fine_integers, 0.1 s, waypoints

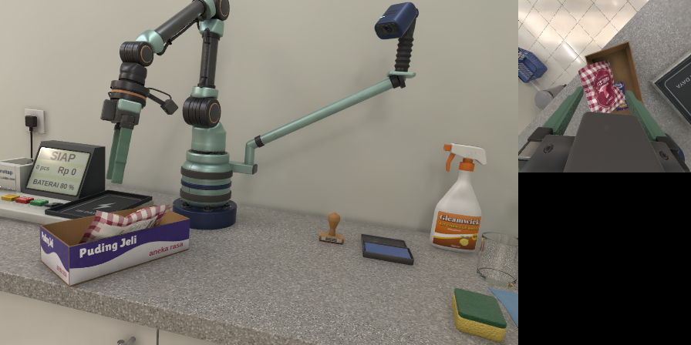R 322 -57 174, 22 -4 -97, -74 -66 -14, 80. Camera 901 355 326, -96 -22 -19, -24 97 8
32204,-5724,17412,-27912,12686,-3416,8000

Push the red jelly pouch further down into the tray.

32862,-3225,16850,-29371,9445,-3003,8000
